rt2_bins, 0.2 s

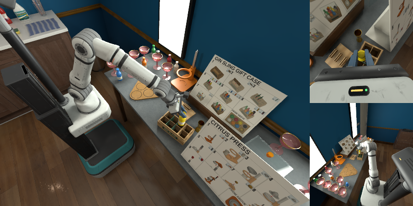R 427 -552 174, 38 -45 -81, -77 -64 0, 20. Base. Camera 9 -796 857, 40 47 -79, 77 -64 0

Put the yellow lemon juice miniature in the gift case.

0 128 128 125 128 128 128 255 128 128 128
